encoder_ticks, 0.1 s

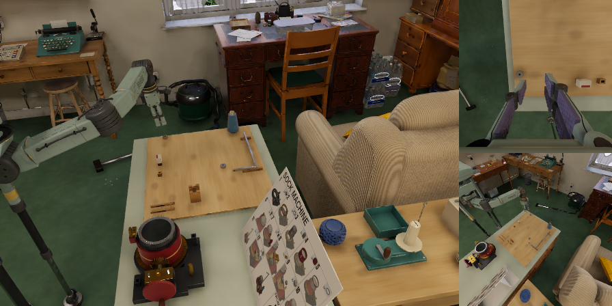R joints 3 107 -91 79 -81 90 77, 722 359 151, 13 0 -99, -2 -100 0, 34. Torso joints 610. Base. Camera 839 -1047 942, 10 80 -59, 98 -17 -5
2080,3262,1012,2946,1129,3077,2928,34,610,0,0,2048

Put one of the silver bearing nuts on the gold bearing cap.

2003,3216,986,2846,1133,3072,2901,34,610,0,0,2048
